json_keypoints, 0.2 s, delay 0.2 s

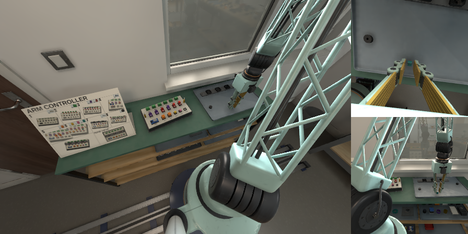R 443 -372 864, 0 0 -100, 4 -100 0, 26. Base. Camera 49 187 1495, 55 -18 -82, -31 -95 0
{"arm": {"points": [443.3, -372.5, 984.5, 441.9, -349.6, 864.5, 443.7, -395.4, 864.5]}, "base": [0.0, 0.0, 0.000]}

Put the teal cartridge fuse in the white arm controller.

{"arm": {"points": [443.6, -372.5, 976.7, 442.7, -362.5, 856.7, 443.5, -382.5, 856.7]}, "base": [0.0, -0.1, 0.000]}
